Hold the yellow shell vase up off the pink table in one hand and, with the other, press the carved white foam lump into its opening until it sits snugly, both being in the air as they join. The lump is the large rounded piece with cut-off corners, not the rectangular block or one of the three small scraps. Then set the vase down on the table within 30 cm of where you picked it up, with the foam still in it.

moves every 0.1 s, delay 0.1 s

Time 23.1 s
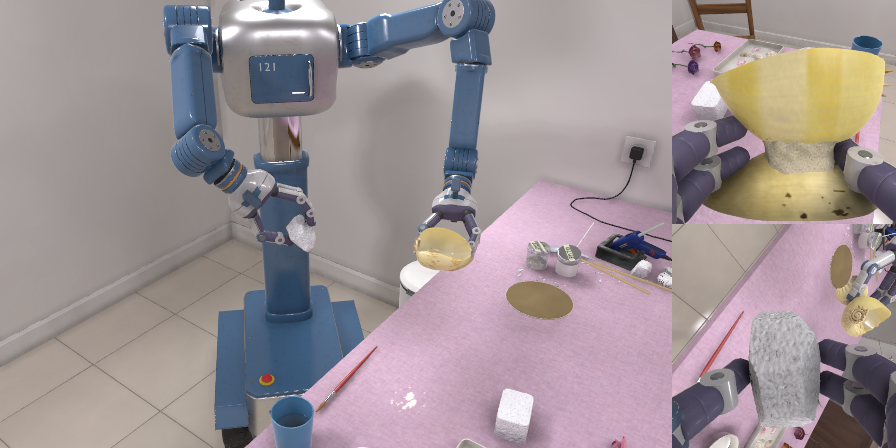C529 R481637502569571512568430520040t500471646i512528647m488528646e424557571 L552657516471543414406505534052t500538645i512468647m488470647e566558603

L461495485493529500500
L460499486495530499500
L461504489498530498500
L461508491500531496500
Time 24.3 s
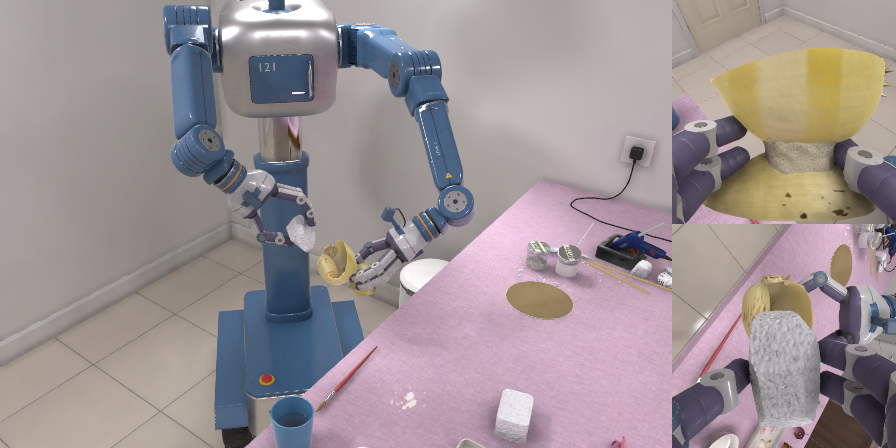C529 R481637502569571512568430520040t500471646i512528647m488528646e424557571 L508662505418553481485511598052t500538645i512468647m488470647e538580583

hold
L497504513503500501500
hold
L497505514
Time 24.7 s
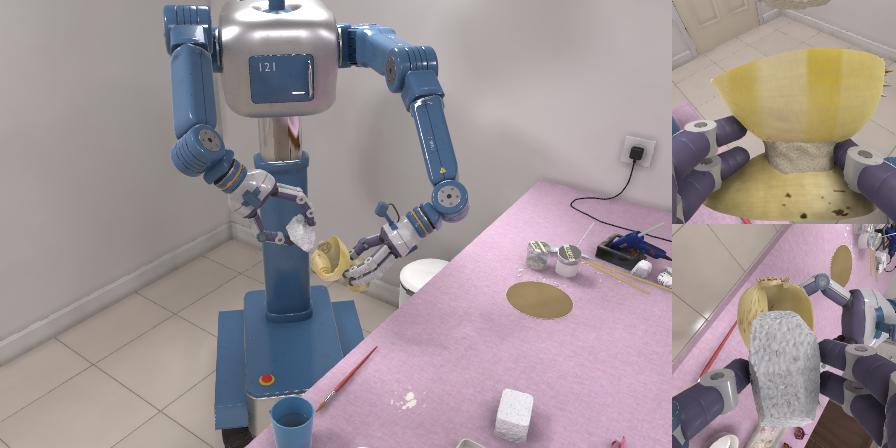C529 R481637502569571512568430520040t500471646i512528647m488528646e424557571 L506661504418553481485511598052t500538645i512468647m488470647e538580583

hold
hold
R504508511504501500500
R510514513507502501500
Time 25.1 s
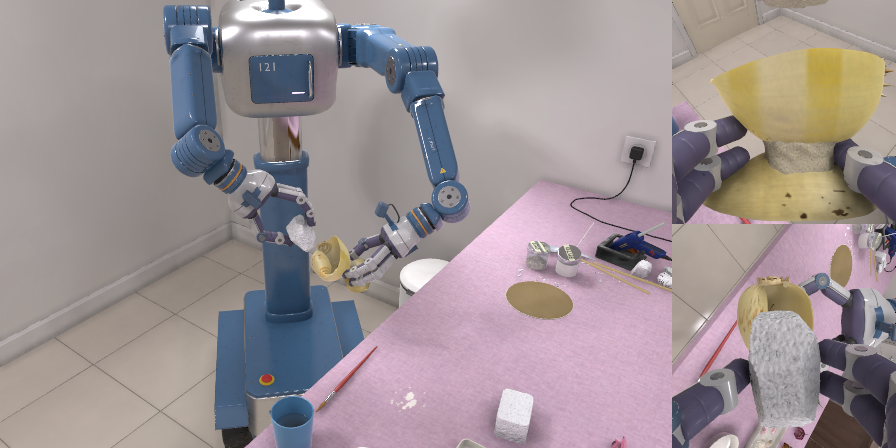C529 R481637502569571512568430519040t500471646i512528647m488528646e424557570 L506661505418553481485511598052t500538645i512468647m488470647e538579583

R516520515509502501500
R518522516508502500500
R516523517506501500500
R512520516
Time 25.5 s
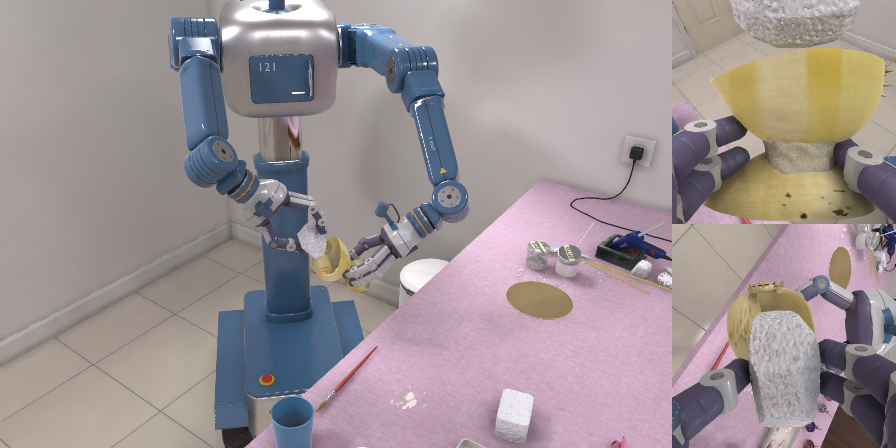C529 R488644504569570517569429512040t500471646i512528647m488528646e429565569 L506661504418553481485511598052t500538645i512468647m488470647e538579583

R508515516503500500500
R505513516
R501510515
hold
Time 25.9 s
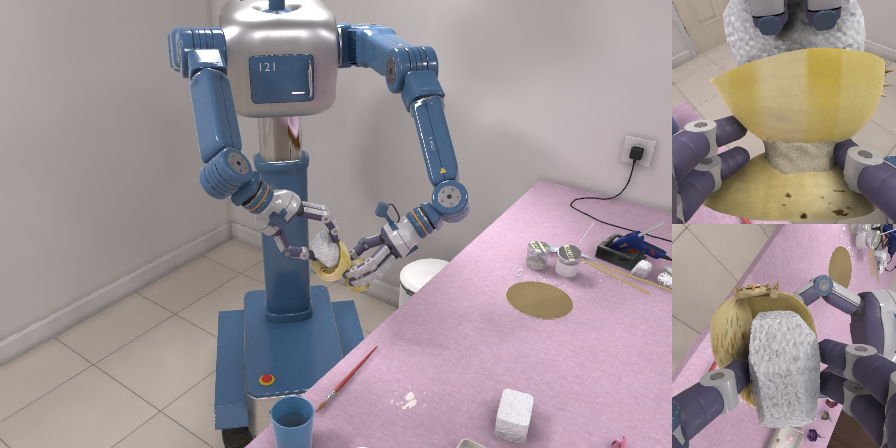C529 R493647505570570517569429511040t500471646i512528647m488528646e430569569 L506661505418553481485511598052t500538645i512468647m488470647e538579583

hold
hold
Rt500501500i500499500 L497504514503500501500
R496508517t500501500i500499500
Rt500498500i500502500m500502500
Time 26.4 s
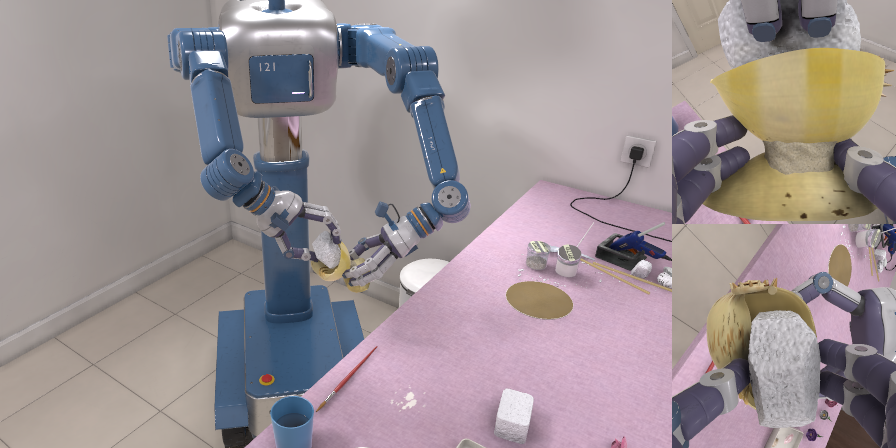C529 R493647504570570516569428512040t500471646i512529647m488528646e430568569 L506661505417553481485511598052t500538645i512468647m488470647e538579583

Rt500495500i500505500m500505500
Rt500493500i500507500m500507500
Rt500493499i500504499m500504500
Rt500494499 L496504513
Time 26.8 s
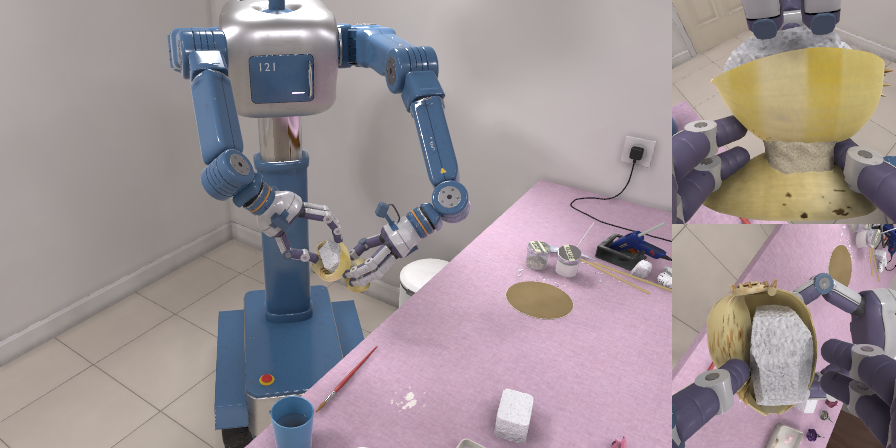C529 R493647505570570516569428512050t500467646i512534647m488533646e430568569 L506661505418553481485511598052t500538645i512468647m488470647e538580583

hold
R494505514t500497500
R491501513502501501500
R488498512501501501500t500501500
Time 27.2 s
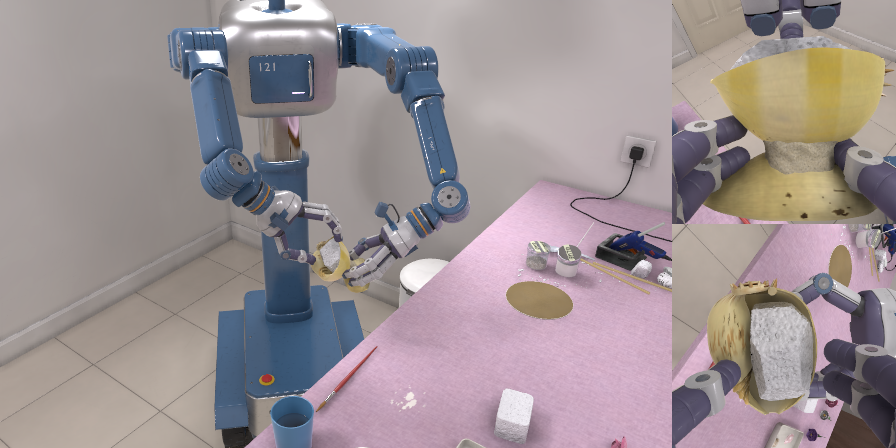C529 R492646504570570516569429512054t500462645i512534646m488534646e430567569 L506661505418553481485511598051t500538645i512468647m488470647e538580583

R488498512501501501500t500502500
R490499511501501501500t500503500
hold
hold
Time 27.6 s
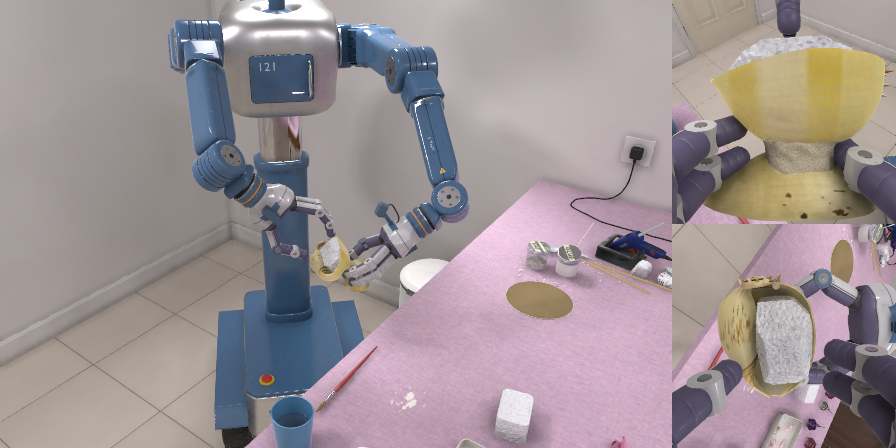C529 R489644503569571513570429512052t500464645i512534646m488534646e429563570 L506661505417553481485511598052t500538645i512468647m488470647e538580583

hold
hold
hold
Rt500506500i500495500m500494500
Rt500512500i500488500m500488500
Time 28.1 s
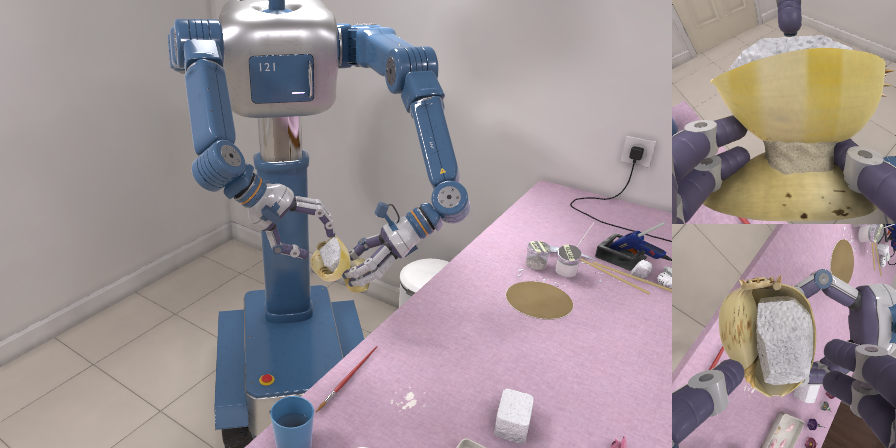C529 R489644504569571513570429512050t500466645i512533646m488533646e429563570 L506661505417553481485511598052t500538645i512468647m488470647e538580583

hold
Rt500511500i500489500m500488500
Rt500511500i500489500m500490500
Rt500506498i500495499m500495499
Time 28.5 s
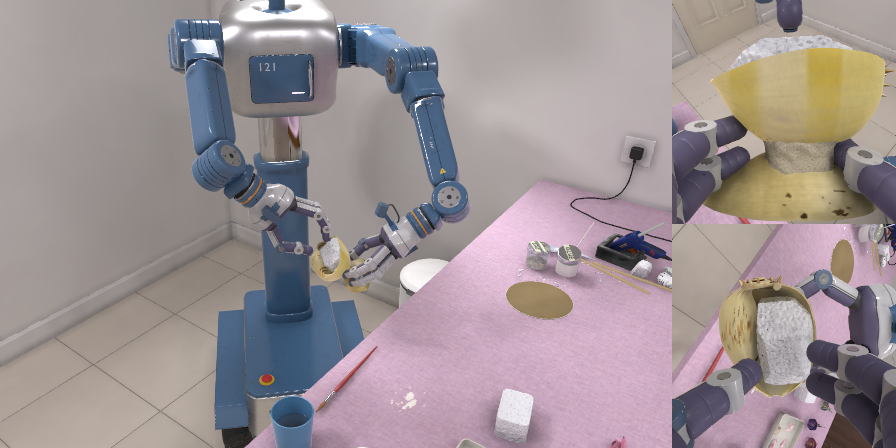C529 R489644504569571513570429512023t500480645i512520646m488519647e429563570 L506661505417553481485511598052t500538645i512468647m488470647e538580583

Rt500503500i500497500m500496500
Rt500504499i500497499m500497499
Rt500513496i500490497m500489497
Rt500502500i500498500m500498500
Rt500509496i500492497m500491497
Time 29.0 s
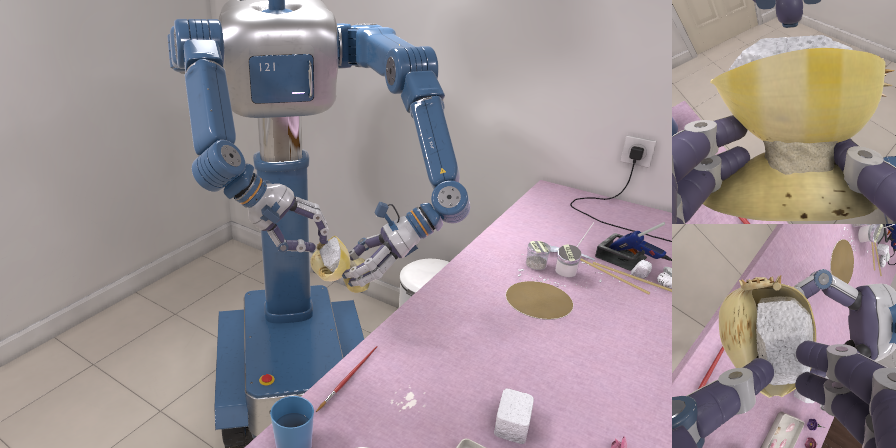C529 R489644504569571513570429512005t500490643i512512645m488511645e429563570 L506661505417553481485511598052t500538645i512468647m488470647e538580583

Rt500494503i500503502m500504502
hold
R499506513
R501508513
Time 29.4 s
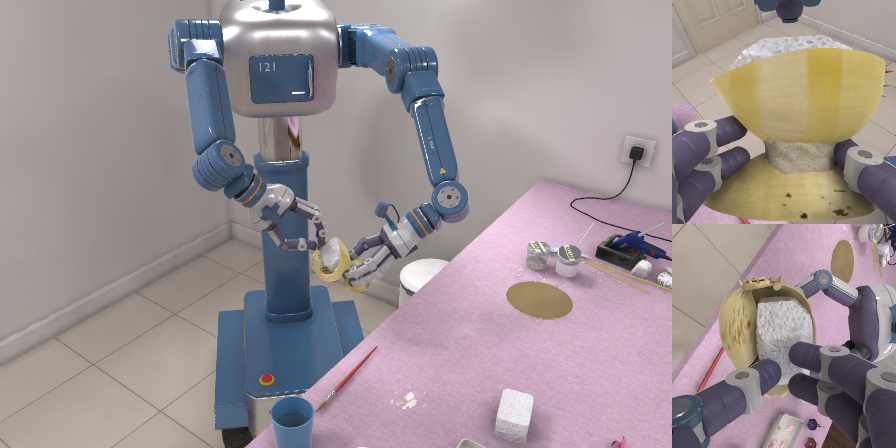C529 R489644504569571513570429512009t500486645i512513646m488512646e429563570 L506661505417553481485511598052t500538645i512468647m488470647e538580583

R502510514
R502509513
R502509514
R501509513
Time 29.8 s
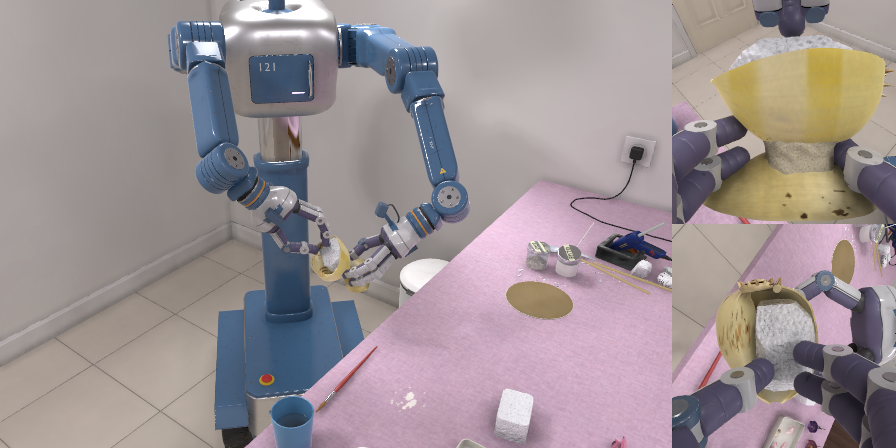C529 R491646504569571513570430512012t500485645i512514646m488514646e430565570 L506661505417553481485511598052t500538645i512468647m488470647e538580583

R501509514
R501509513
R502510514
R502511515503499500500
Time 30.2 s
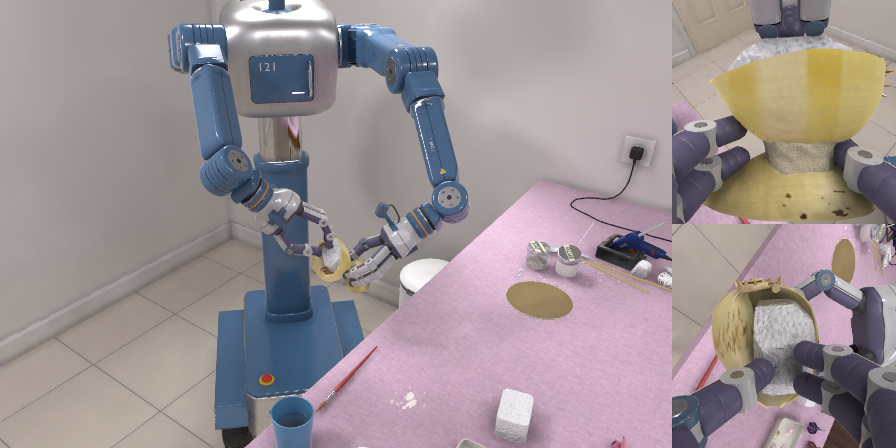C529 R492647504569571513570429513012t500485645i512514646m488513646e431566570 L506661505418553481485511598051t500537645i512468647m488470647e538580583

R503512516m500502501
R503514516i500501501
R503515517
R497505514 L497503513502500501500
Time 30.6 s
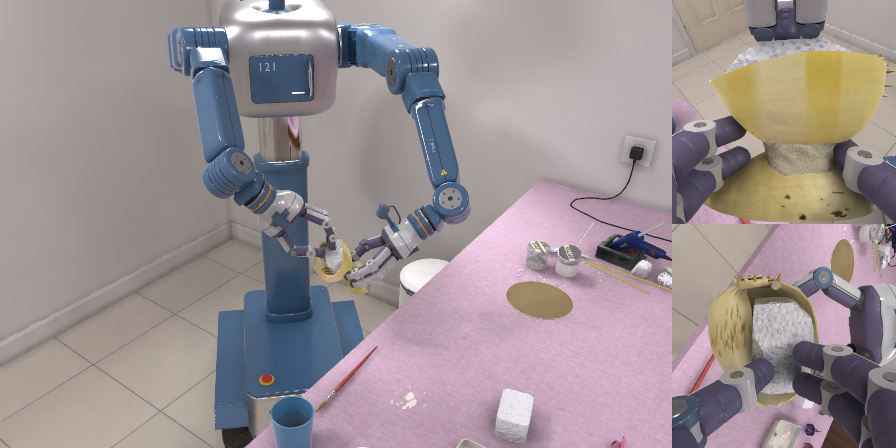C529 R494648504570570514569429514011t500485645i512514646m488513646e431567570 L507662505418553481484510598051t500537645i512468647m488470647e538580583

Rm500503501
R496505514502500500500i500501501m500502501
R497507515502500500500m500501500
Rm500499500
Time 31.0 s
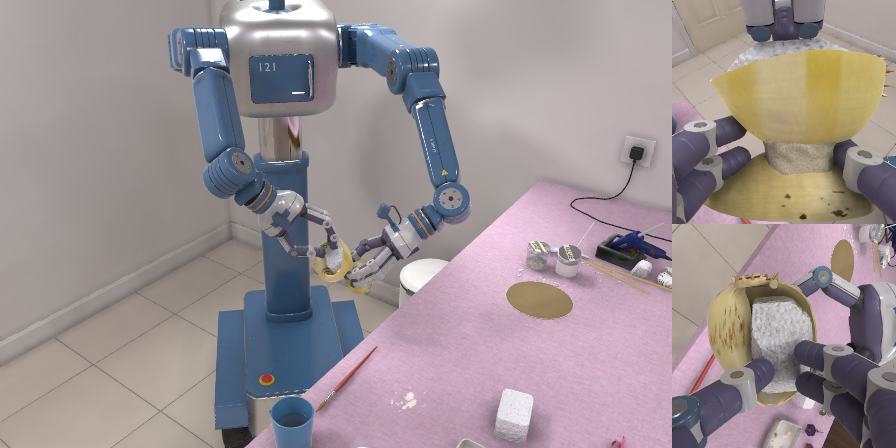C529 R493647504570570513569429514013t500485645i512515647m488515647e431567570 L507662505417553481485511598051t500537645i512468647m488470647e538580583

hold
hold
R494503513
R489498512
R483492510
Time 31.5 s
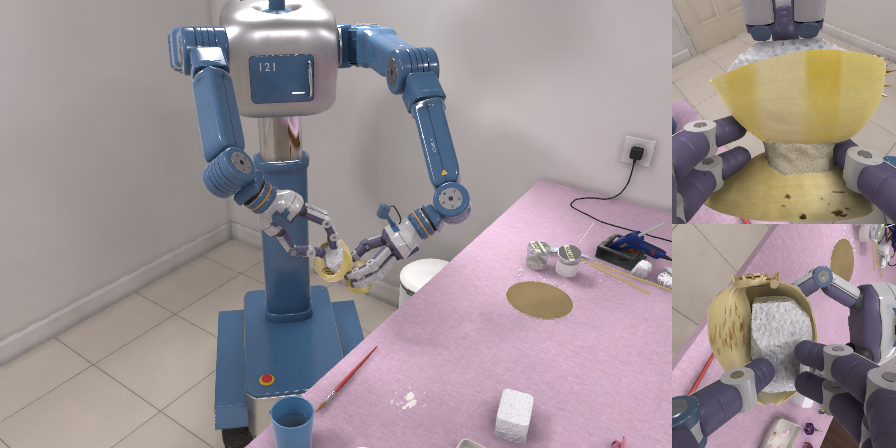C529 R493647504570570513569429514013t500485645i512515647m488514647e430566570 L507662505417553481485511598051t500537645i512468647m488470647e538580583

R479487509
R477486509
R478486510
R481489510
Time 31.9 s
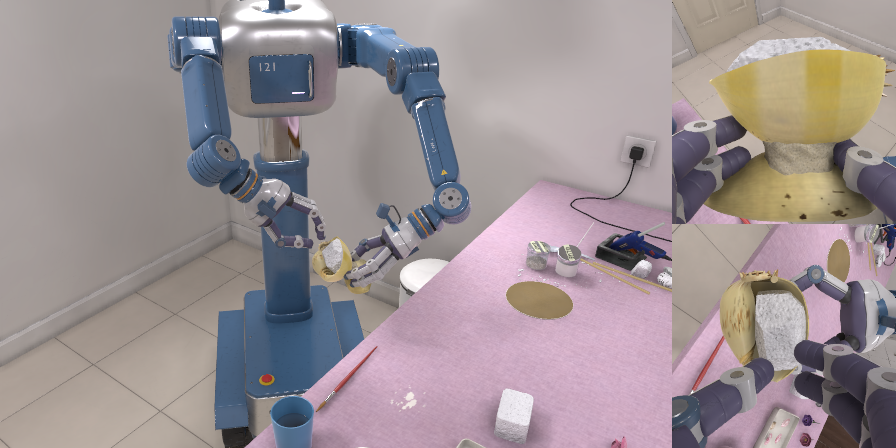C529 R485639502570570513569429514013t500485645i512515647m488514647e426560570 L507662505417553481485511598051t500537645i512468647m488470647e538580583

R485493510502500500500
R490499511
hold
hold
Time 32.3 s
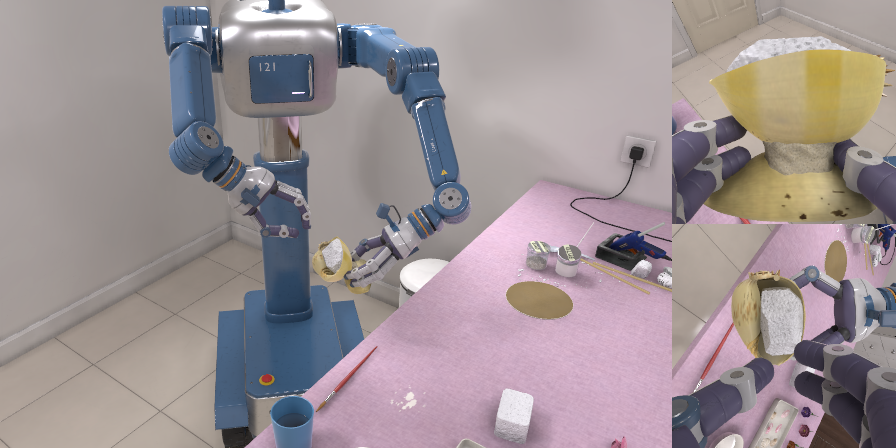C529 R481635501570570513569429514013t500485645i512515647m488514647e423557571 L507662505417553481485511598051t500537645i512468647m488470647e538580583

hold
hold
Rt500498500i500502500m500502500 L500503511501496502500
Rt500486500i500513500m500514500 L504501509499492504500
Rt500474500i500525500m500525500 L510499507497486505500
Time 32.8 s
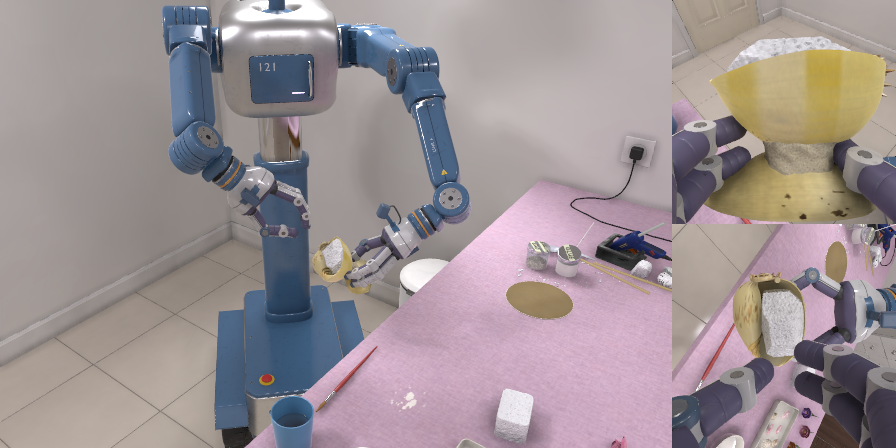C529 R481635502570570513569429514015t500484645i512516647m488515647e424557570 L508662505418552478481512598051t500537645i512468647m488470647e539578584

Rt500470500i500528500m500531500 L515500507496482506500
Ri500523499 L520500510496477505500
Rm500513499 L524500511497474504500
L527500514500471502500
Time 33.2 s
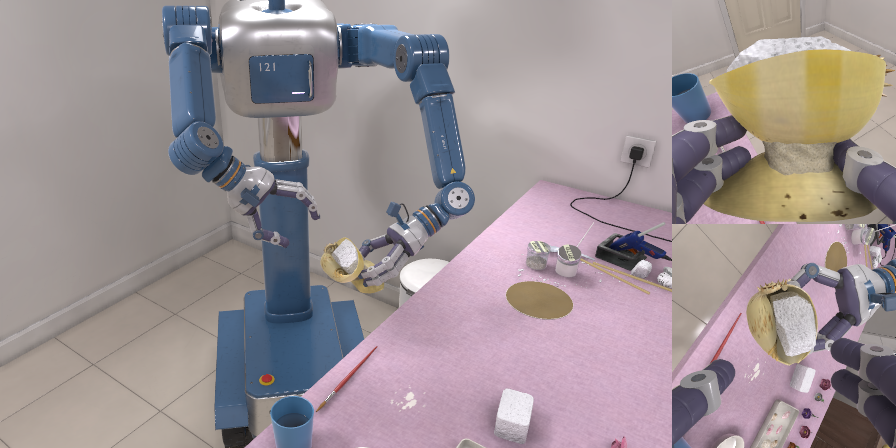C529 R481635502570570513569429514074t500454646i512544647m488545647e424557570 L514662507424544453454514588051t500537645i512468647m488470647e545569587

Rt500498500 L528502517503471500500
L528504520505472499500
L527507523507473499500
L526509525509474498500
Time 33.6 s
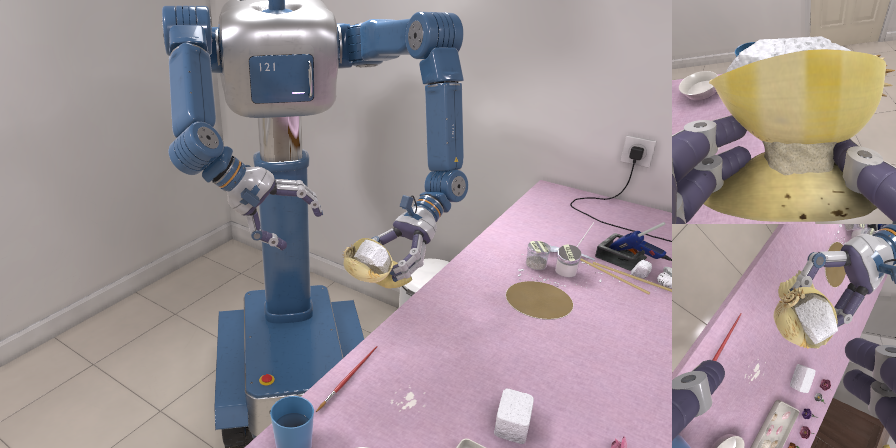C529 R481635502570570513569429514079t500451646i512548646m488548647e424557570 L526664512448547429423511563051t500537645i512468647m488470647e551561592

L527510526511475498500
L527512526511476498500
L527514526512476498500
L527515526512477497500
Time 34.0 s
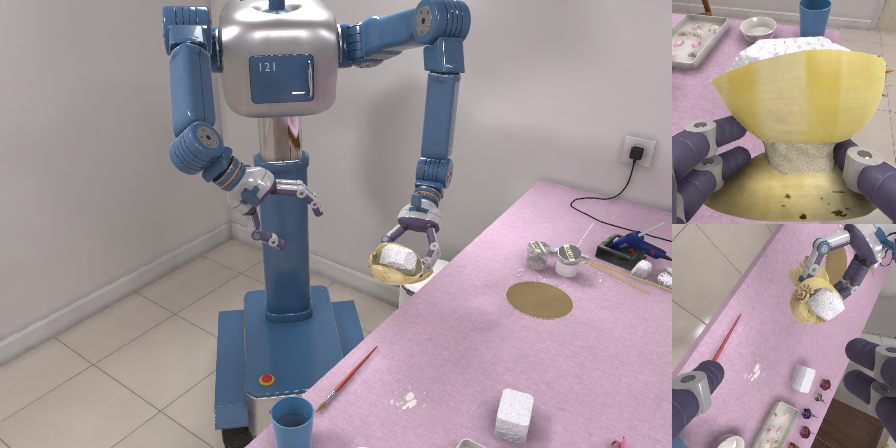C529 R481635502570570513569429514080t500451646i512548646m488548647e424557570 L538670522476559423406506534051t500537645i512468647m488470647e554556595

L528516526512478497500
L529517525512477498500
L530516523512477498500
L529517523511476499500
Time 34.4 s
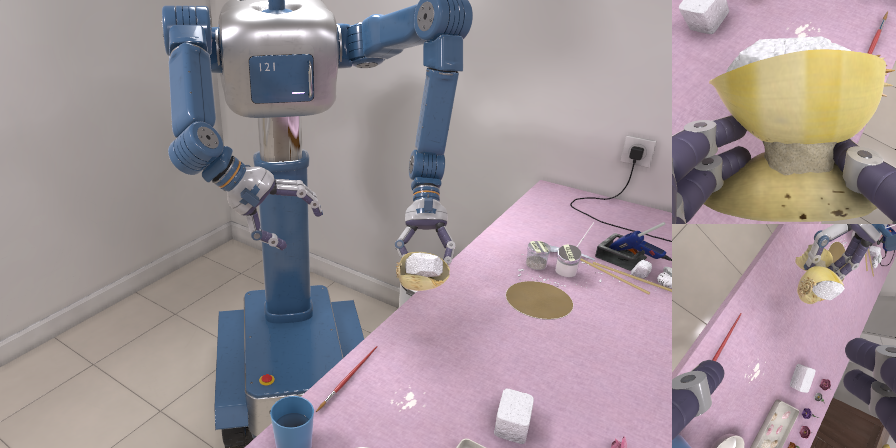C529 R481635502570570513569429514080t500451646i512548646m488548647e424557570 L551677533502572431400505503051t500537645i512468647m488470647e554555596

L528516523510476499500
L528516523510476498500
L526516522510476498500
L521519519508479499500
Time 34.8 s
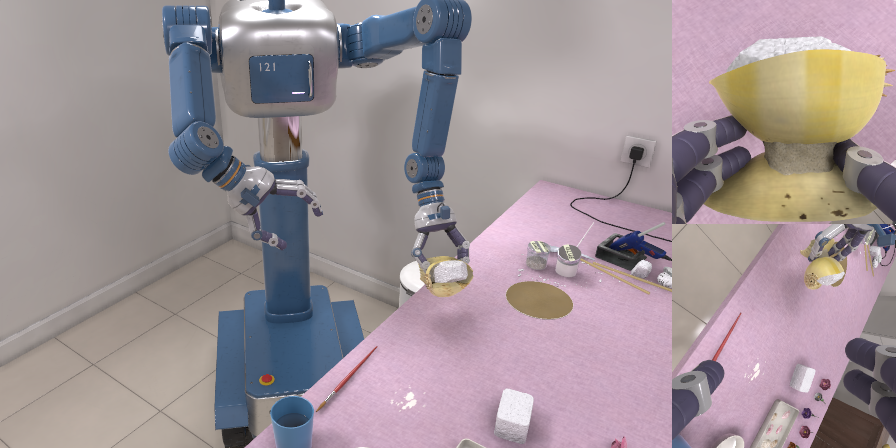C529 R481635502570570513569429514080t500451646i512548646m488548647e424557570 L562685542523582447405509471051t500537645i512468647m488470647e553558594

L514522515505484500500t500471492i500528491m500524492
L508523509503491499500
L504521504
L502517503
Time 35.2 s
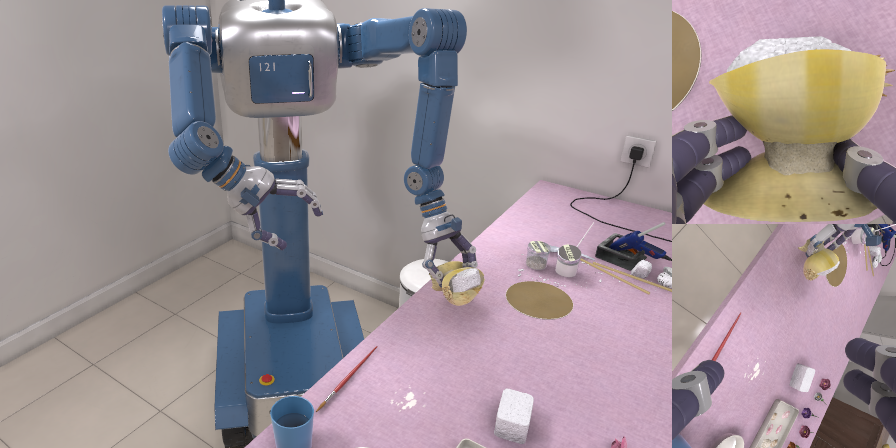C529 R481635502570570513569429514080t500451646i512548646m488548647e424557570 L568694547532585458412511455051t500537645i512468647m488470647e550565590

L501512503
L500507502
L500506503
hold
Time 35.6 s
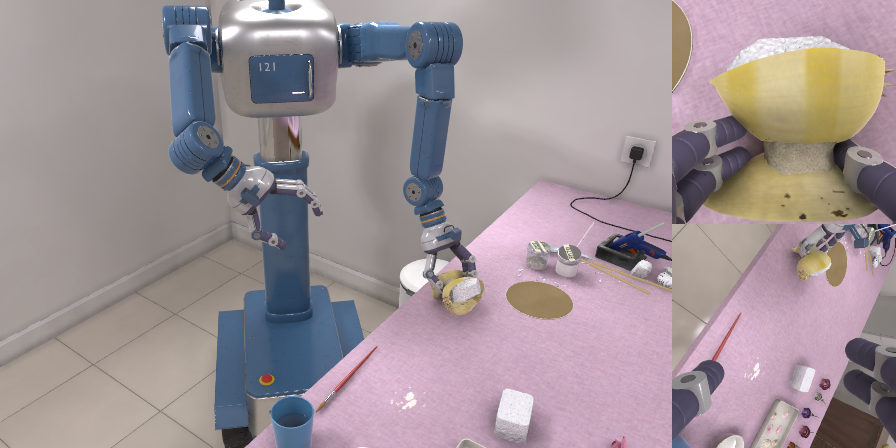C529 R481635502570570513569429514080t500451646i512548646m488548647e424557570 L568698547533585458412511454051t500537645i512468647m488470647e549568589

hold
hold
hold
hold
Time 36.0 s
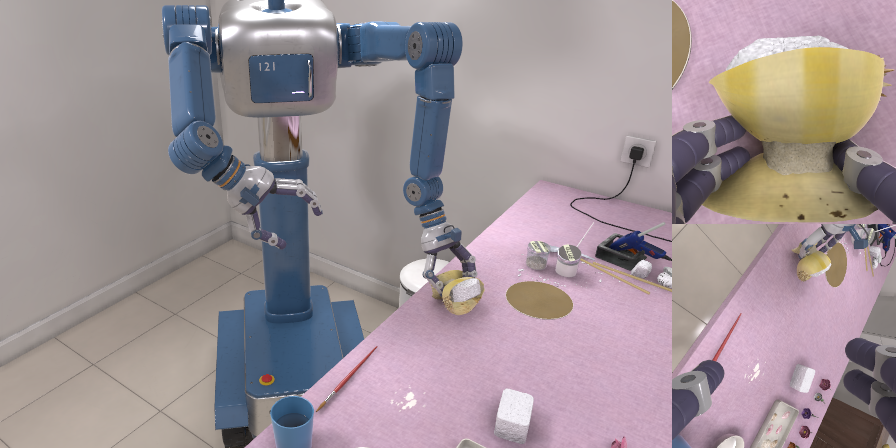C529 R481635502570570513569429514080t500451646i512548646m488548647e424557570 L568699547532585458412511454051t500536644i512467647m488470647e550568589

hold
hold
R500505507503500501500
hold
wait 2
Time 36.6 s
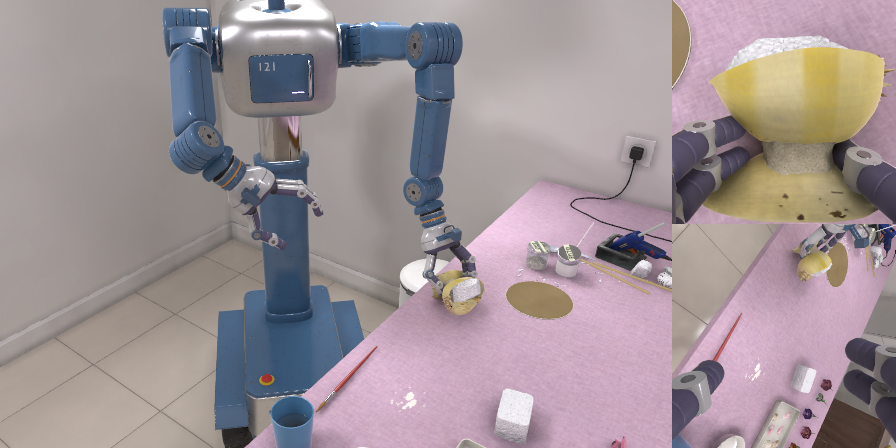C529 R481635501570571513569429513080t500451646i512548646m488548647e424558570 L568699547532585458412511454051t500536644i512467647m488470647e550568589

L499499501500500500500
hold
hold
hold
hold
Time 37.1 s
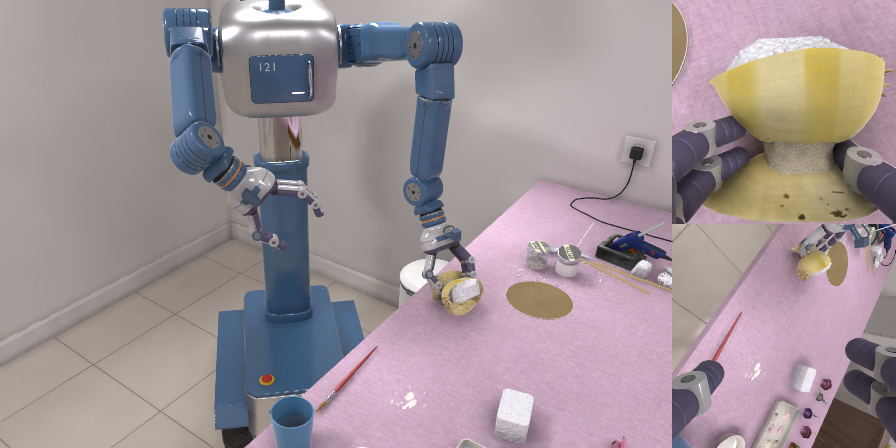C529 R481635501570571513569429513080t500451646i512548646m488548647e424558570 L567698547532585458412510454051t500537645i512468647m488470647e549568589

L499498502500500500500
R498506511
hold
hold
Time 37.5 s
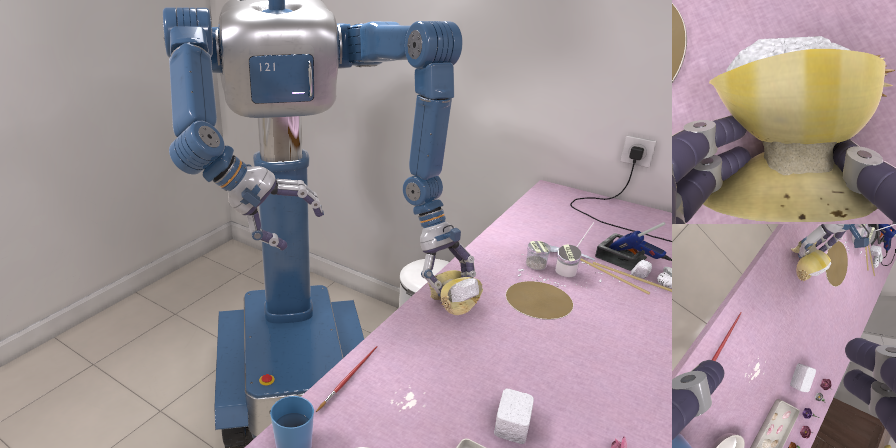C529 R481635501570571513569429513080t500451646i512548646m488548647e424558570 L567698546531585458412510454051t500537645i512468647m488470647e549568589

L501499503t500473494i500527492m500523493
Lt500487498i500513497m500511497
Lt500500499i500499500m500499500
Lt500502500i500497500m500497500
Lt500504500i500495500m500495500
